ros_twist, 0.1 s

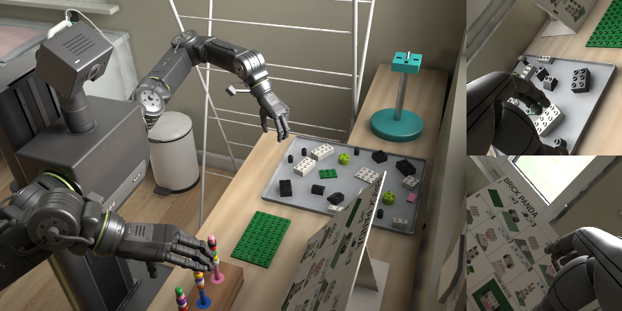R 471 -280 286, 31 14 -94, 85 40 34, 81, tips 13 -10 103, 18 89 104, 3 90 105, -11 90 102, -24 88 86. L 407 329 113, 4 -3 -100, -89 46 -5, 49, tips 13 -8 104, 20 -71 105, 5 -70 105, -8 -34 56, -18 -33 50. Base. Camera 771 -652 854, -36 70 -61, 91 40 -8

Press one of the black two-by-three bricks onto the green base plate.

right_twist: {linear: {x: 0.000, y: 0.000, z: 0.000}, angular: {x: 0.00, y: 0.00, z: 0.00}}
right_gripper: {position: 0.081}
right_thumb: {thumb_x: 0.000, thumb_y: 0.000, thumb_z: 0.000}
right_index: {index_x: 0.000, index_y: 0.000, index_z: 0.000}
right_middle: {middle_x: 0.000, middle_y: 0.000, middle_z: 0.000}
right_ring: {ring_x: 0.000, ring_y: 0.000, ring_z: 0.000}
right_little: {little_x: 0.000, little_y: 0.000, little_z: 0.000}
left_twist: {linear: {x: 0.012, y: 0.006, z: -0.148}, angular: {x: 0.04, y: 0.13, z: -0.14}}
left_gripper: {position: 0.049}
left_thumb: {thumb_x: 0.000, thumb_y: 0.000, thumb_z: 0.000}
left_index: {index_x: 0.000, index_y: 0.000, index_z: 0.000}
left_middle: {middle_x: 0.000, middle_y: 0.000, middle_z: 0.000}
left_ring: {ring_x: 0.000, ring_y: 0.000, ring_z: 0.000}
left_little: {little_x: 0.000, little_y: 0.000, little_z: 0.000}
cmd_vel: {linear: {x: 0.000, y: 0.000}, angular: {z: 0.00}}
